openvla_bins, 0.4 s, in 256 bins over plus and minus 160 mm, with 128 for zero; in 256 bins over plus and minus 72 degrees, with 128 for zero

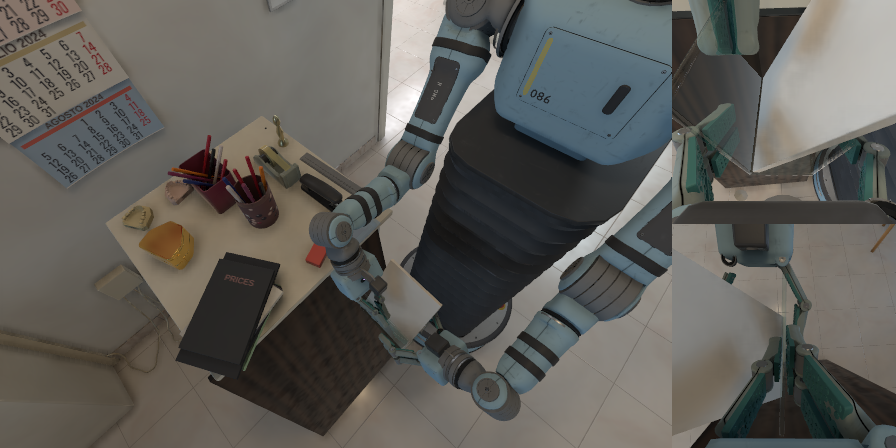R 94 188 673, 44 77 46, -75 60 -28, 4. L 151 230 727, -49 -24 84, 76 -60 27, 96. Camera 1661, -8 -51 -86

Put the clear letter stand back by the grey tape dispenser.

128 128 128 128 128 128 0 133 131 120 128 128 128 212
